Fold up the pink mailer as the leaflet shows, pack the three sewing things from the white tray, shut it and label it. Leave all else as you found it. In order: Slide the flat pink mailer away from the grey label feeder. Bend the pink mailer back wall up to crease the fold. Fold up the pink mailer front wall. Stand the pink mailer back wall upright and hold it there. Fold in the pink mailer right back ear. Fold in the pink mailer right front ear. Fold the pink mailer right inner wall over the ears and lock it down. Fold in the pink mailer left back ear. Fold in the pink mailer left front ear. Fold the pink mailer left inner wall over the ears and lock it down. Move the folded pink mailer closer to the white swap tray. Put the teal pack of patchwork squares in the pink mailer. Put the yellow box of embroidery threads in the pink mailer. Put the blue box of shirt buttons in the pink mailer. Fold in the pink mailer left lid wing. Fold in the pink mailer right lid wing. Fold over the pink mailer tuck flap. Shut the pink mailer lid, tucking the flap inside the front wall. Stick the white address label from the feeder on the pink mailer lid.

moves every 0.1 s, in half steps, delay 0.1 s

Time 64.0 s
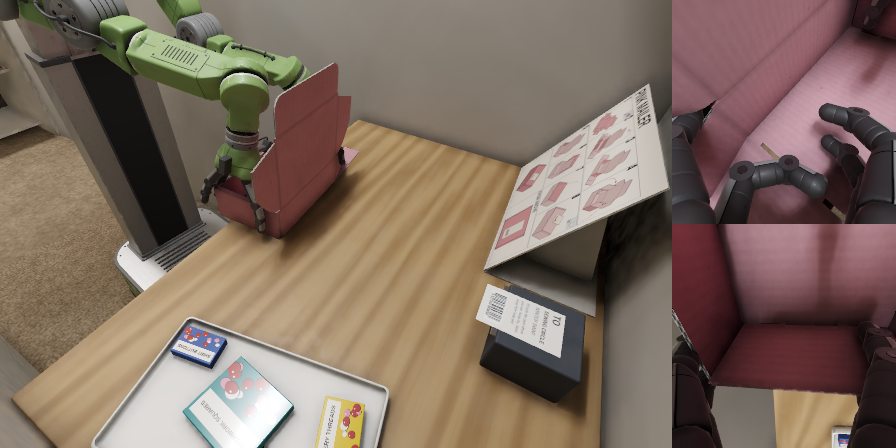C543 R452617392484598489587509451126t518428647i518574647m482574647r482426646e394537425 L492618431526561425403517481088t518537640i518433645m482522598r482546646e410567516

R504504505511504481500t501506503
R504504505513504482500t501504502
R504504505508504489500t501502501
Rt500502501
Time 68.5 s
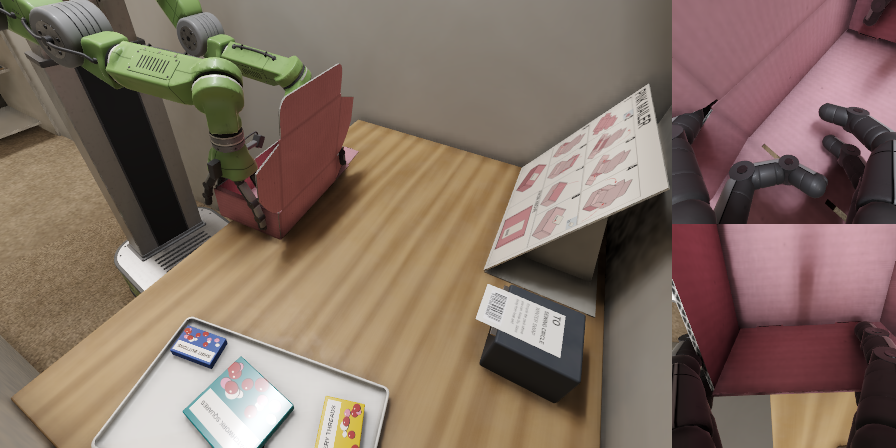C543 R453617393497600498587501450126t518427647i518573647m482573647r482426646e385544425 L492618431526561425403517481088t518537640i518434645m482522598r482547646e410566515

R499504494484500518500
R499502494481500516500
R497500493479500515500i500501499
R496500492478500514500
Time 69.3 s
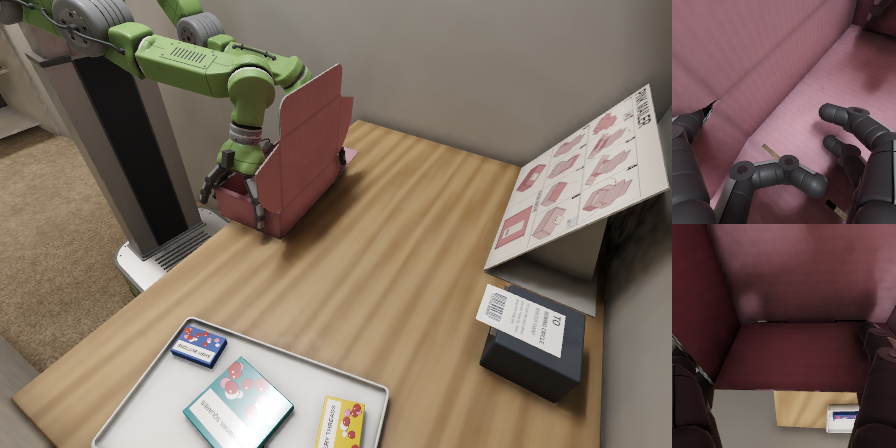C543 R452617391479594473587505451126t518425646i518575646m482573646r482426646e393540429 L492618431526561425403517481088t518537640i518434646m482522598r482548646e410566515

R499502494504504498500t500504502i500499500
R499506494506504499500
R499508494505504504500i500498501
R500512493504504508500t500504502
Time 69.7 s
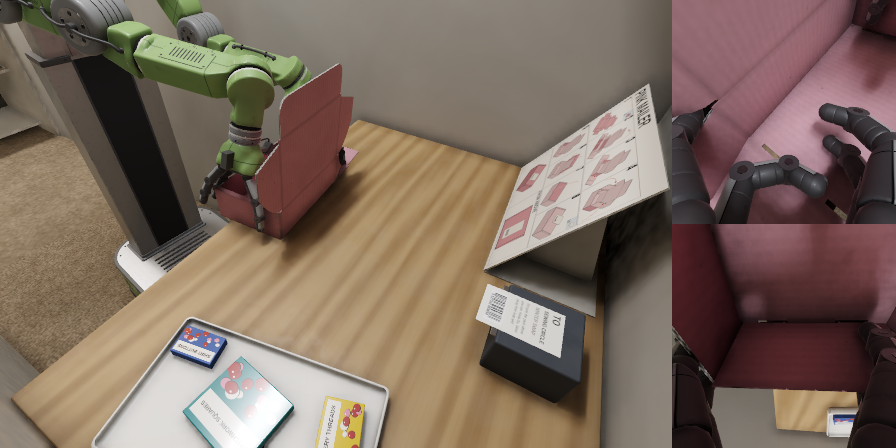C543 R452617391479595477587507451126t518426647i518575645m482575646r482426646e394539428 L492617431526561425403517481088t518537640i518434645m482522598r482548646e410566515

R500514493506502509500t500504502i500498502
R501512496507502507500
R500512497508504506500i500497502
Rt500507503i500496502m500499501
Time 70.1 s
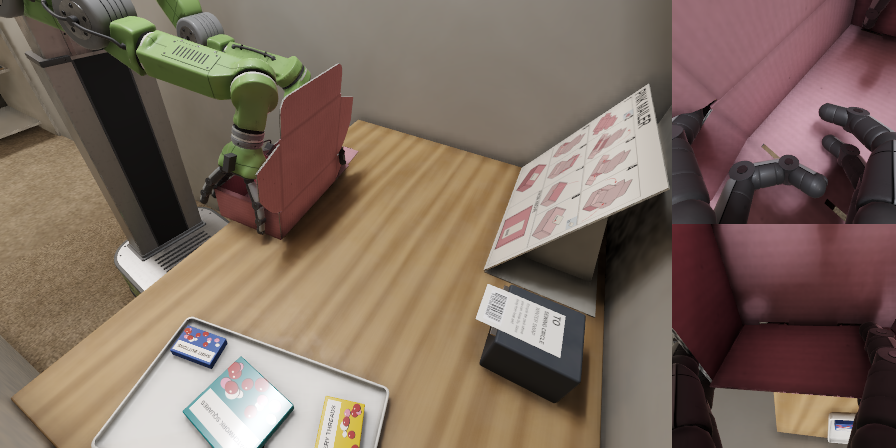C543 R452617391477595480587511451126t518423646i518576646m482575646r482426646e397536426 L492617431526561425403517481088t518537640i518433645m482522598r482547646e410566515

Rt500508503m500498501
Ri500495502
Rt500509503m500497501
R500508497502502504500
R500506500507502493500i500495502
R499504504516504482500t500508504m500498501
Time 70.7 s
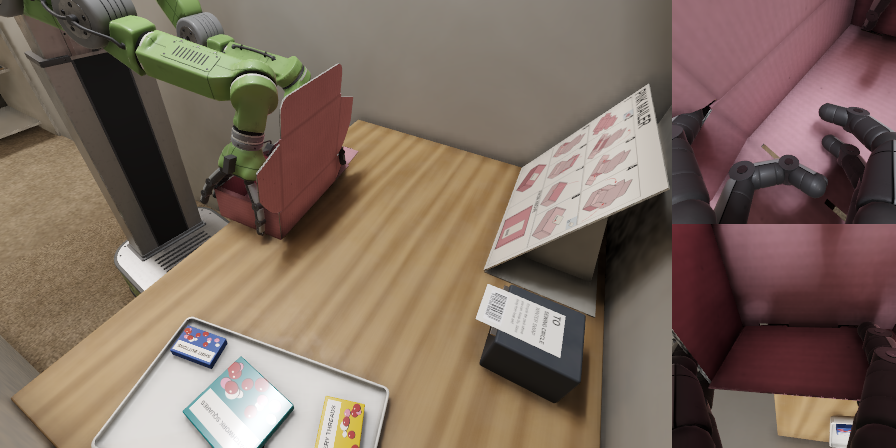C543 R452618391477596482586512451126t518425646i518575646m482574647r482426646e398536425 L492617431526561425403517481088t518537640i518433645m482522598r482547646e410566515

R501500506518504478500
R501498506517502480500i500498500e461526496 Le493504503
R504498505516502482500
R504500505513502482500t501503501i500500499
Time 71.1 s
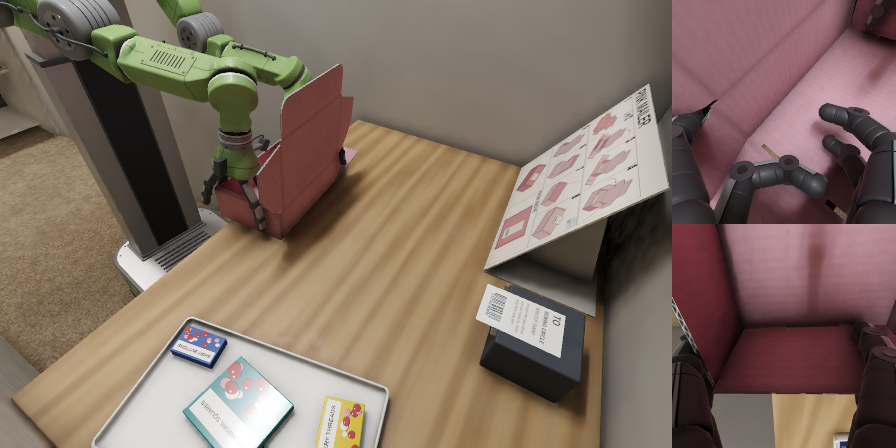C543 R453617392491599493587504451125t518429648i518571648m482573647r482426646e389541425 L492618431526561425403517481088t518537640i518433645m482522598r482547646e410566515

R502500504508502489500t501501500i500502499
Rt501500499
Rt500498499i500503499m500501499
Rt500497499i500504499
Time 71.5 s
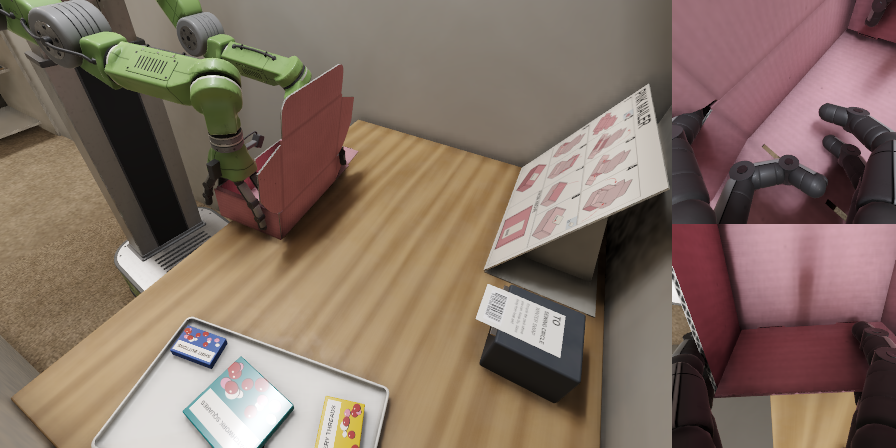C543 R453617393500600500587500450124t519431649i518571647m482573647r482426646e384544425 L492618431526561425403517481088t518537640i518433645m482522598r482548646e410566515

Rt499497499
R501500498496500502500t499498499i500504499
R501500496490500510500t499498499m500502499
R499500494486500517500i500503499
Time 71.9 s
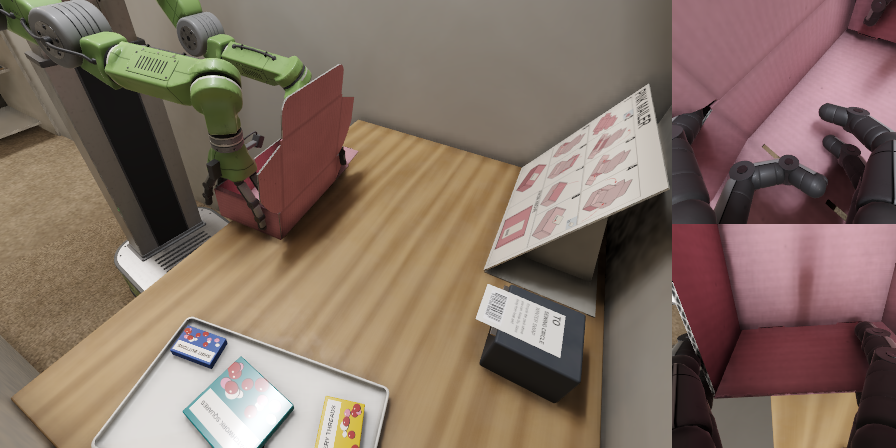C543 R453617393499600499587500450126t518427647i518573647m482573647r482426646e384544425 L492618431526561425403517481088t518537640i518433645m482522598r482548646e410566515

R500502493482500519500m500502499
R500502493480500518500
R497500493478498516500
R496500492479498515500t501502501
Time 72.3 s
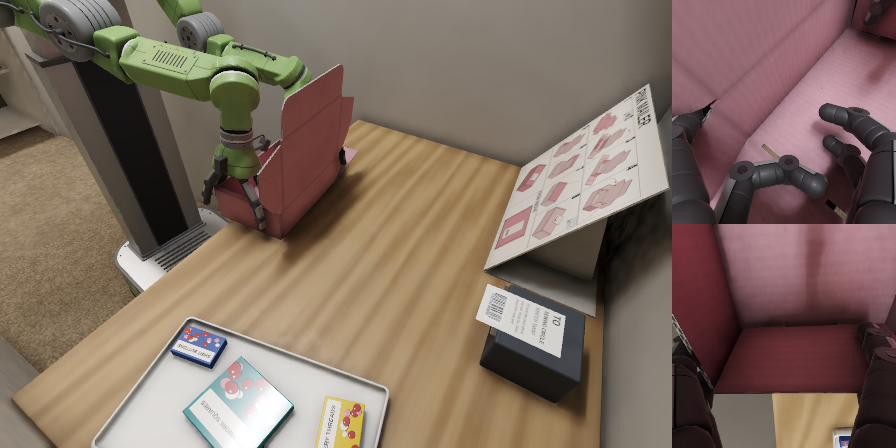C543 R453617392488598487586504450126t518424646i518575647m482574646r482426646e390541426 L492618431526561425403517481088t518537640i518433645m482522598r482548646e410566515

R496500492478500514500m500501500
R496498492480500510500t501503501
R496500492484500508500i500500499
Rt500503502
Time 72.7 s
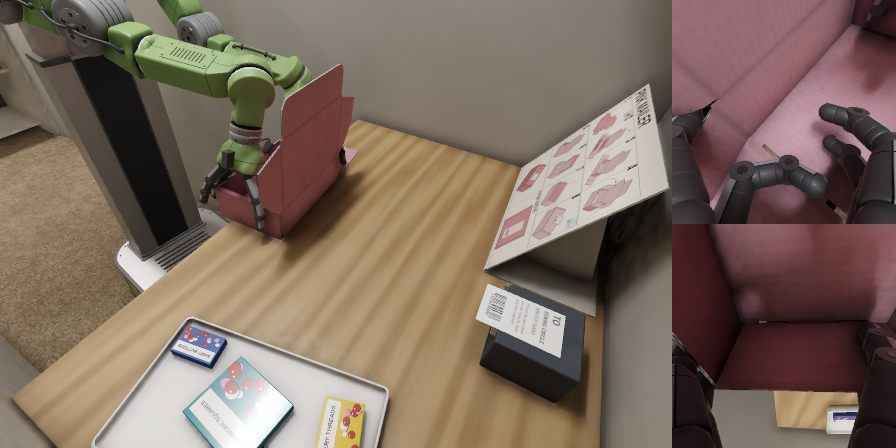C543 R452617391479594474587506451126t519424646i518575646m482575646r482426646e394540429 L492618431526561425403517481088t518537640i518433645m482522598r482548646e410566515

R497502493498504499500t500503502i500499500
R499504494504506498500
R499508494503506502500t499505502
R500510493503504507500i500498501m500499500
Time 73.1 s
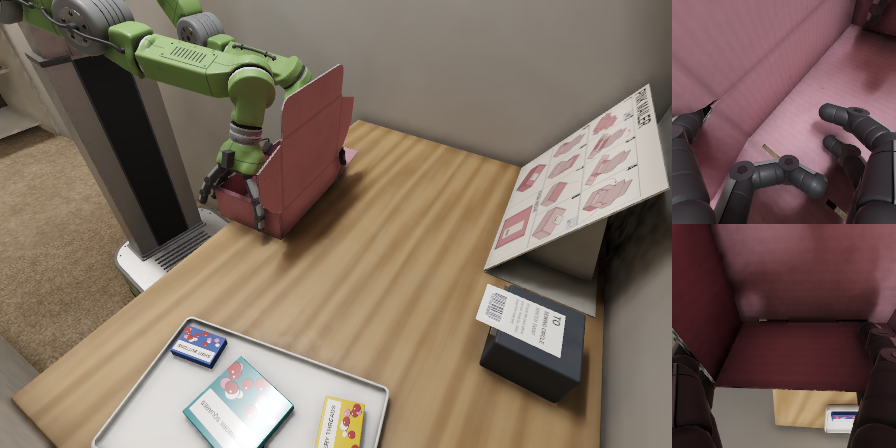C543 R452617391479595475587506452126t519424646i518576645m482575646r482426646e394539429 L492617431526561425403517481088t518537640i518433645m482522598r482548646e410566515

R500512493503504510500
R499514494506504509500
R499514494507504507500i500497501m500501500
R498514496507504507500i500497502
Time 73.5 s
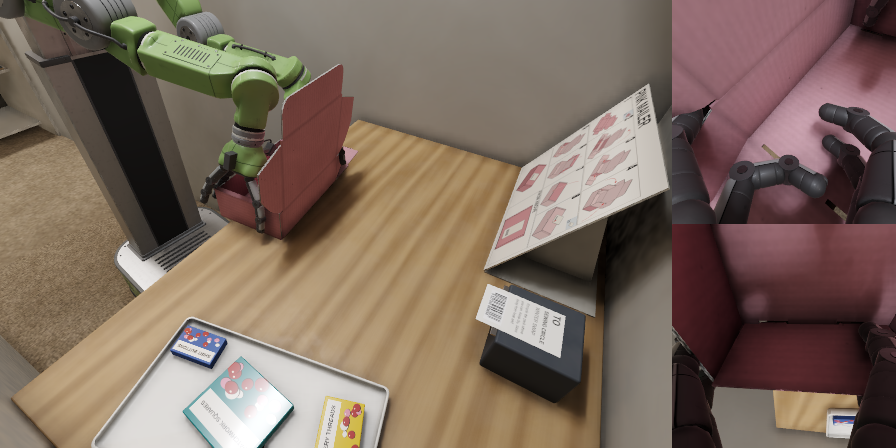C543 R452617391477595478587510451126t518425646i518576645m482573646r482426646e397536427 L492617431526561425403517481088t518537640i518433645m482522598r482547646e410566515

Ri500496502m500500501
Rt500506502
Rt500507503i500495502
Rm500497501
R497510498503504502500t501508503e501504496
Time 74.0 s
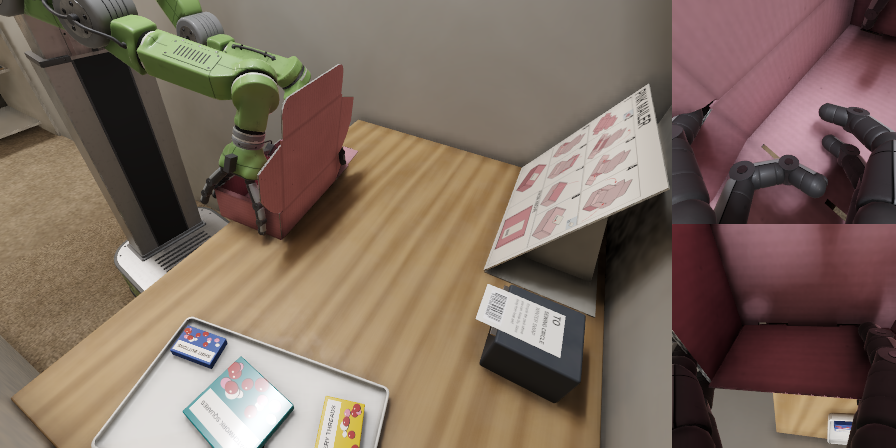C543 R453617390477595480587511451126t518424645i518576646m482576646r482426646e398535426 L492617431526561425403517481089t518537640i518433645m482522598r482547646e410566515

R497508500508504496500i500495502m500497501e485518497
R498506503511504491500m500497501
R499502504514504488500t500507503i500496502
R499500504513504485500
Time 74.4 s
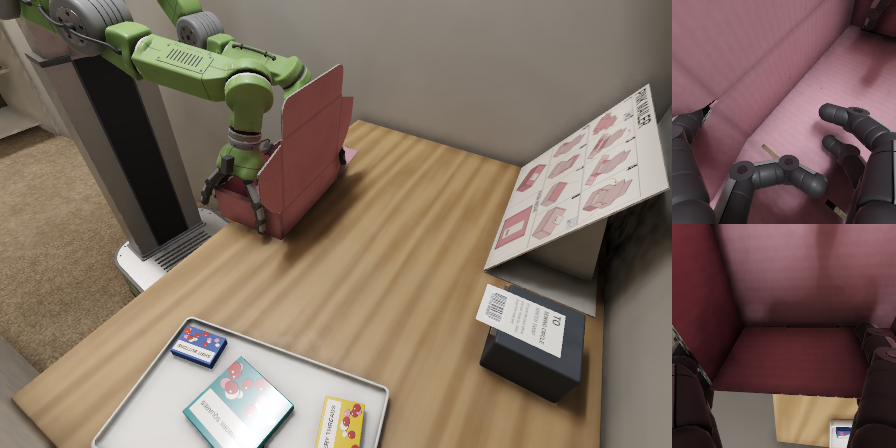C543 R453618391481597485587509451126t519427646i518573647m482574647r482426646e394539426 L492618431526561425403517481089t518537640i518433645m482522598r482547646e410566515

R501500506513502485500
R501500506514502483500
R504498505513502482500t500501501i500499500
R502498504511502485500t499500500i500501499
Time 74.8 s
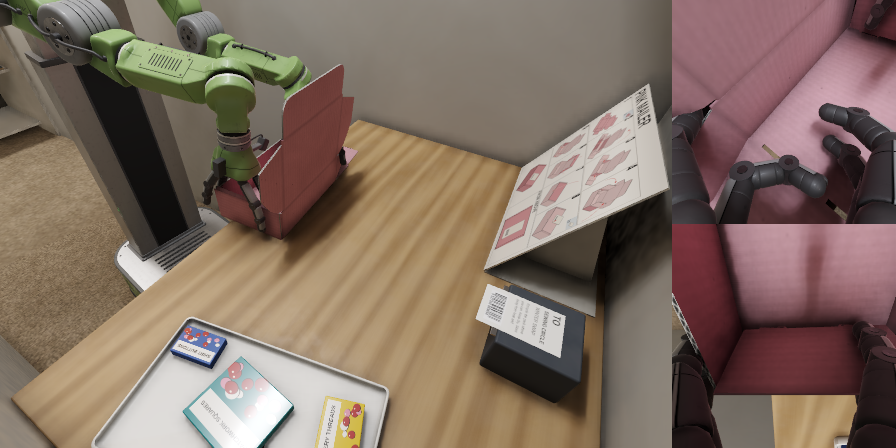C543 R453618393493600495587504450124t519431648i518571648m482573647r482426646e388543425 L492618431526561425403517481089t518537640i518433645m482522598r482548646e410566515

R500498503t499499499i500502499
Rt500498499i500503499m500501500
R502500501500500500500i500503499
Ri500503499
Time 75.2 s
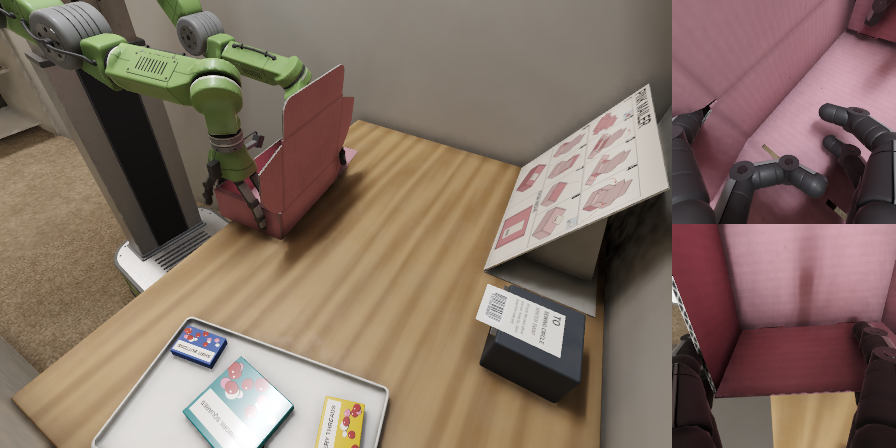C543 R453617393499600500587501450126t518429648i518571648m482573647r482426646e384545425 L492618431526561425403517481089t518537640i518433645m482522598r482548646e410566515

Rt500499500i500503499
R501502498495498504500i500504498
R498504496487492515500
R497502493479490522500m500500499
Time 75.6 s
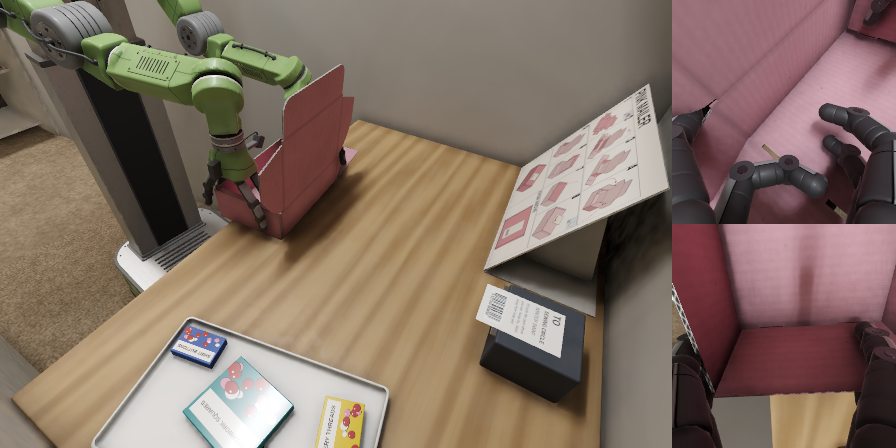C543 R453617393498600498587501451126t518426647i518573647m482574647r482426646e385544425 L492618431526561425403517481089t518537640i518433645m482522598r482548646e410566515

R497502490478494521500i500503499
R496502492478498516500m500501499
R496500492479498512500m500503499
R496500492480498510500t500501500
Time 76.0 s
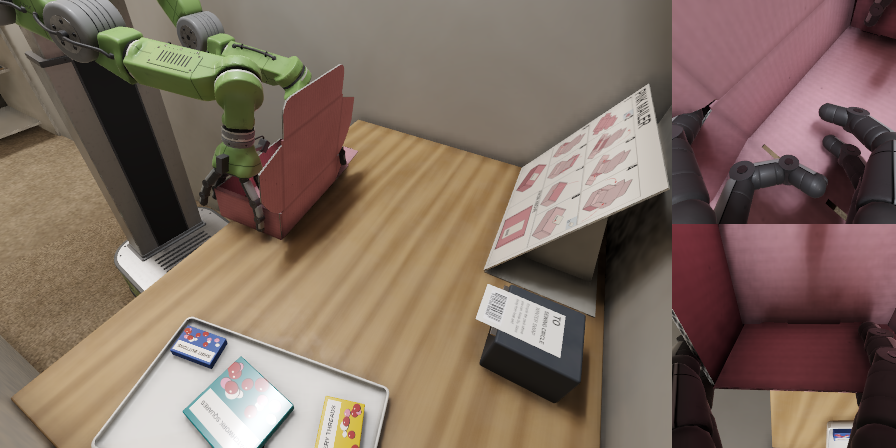C543 R452617391485597483588505454126t518426647i518576646m482572647r482426646e390542427 L492618431526561425403517481089t518537640i518433645m482522598r482548646e410566515

R499500492484498508500t500500499i500500499m500502499
R497500493491500506500i500499500
hold
Rt500500501m500502500
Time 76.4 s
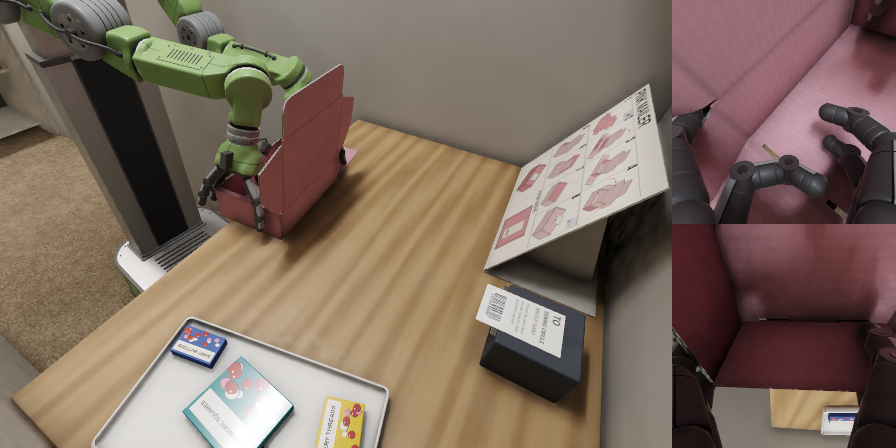C543 R452617390481595474589506455126t518426646i518575646m482573646r482426646e392542429 L492618431526561425403517481088t518537640i518433645m482522598r482548646e410566515

Rt500501501
Rt500501501i500499501
R498502496500502500500
R498504496507502497500i500498501
R496504495510504497500m500499500
R496506495508504503500
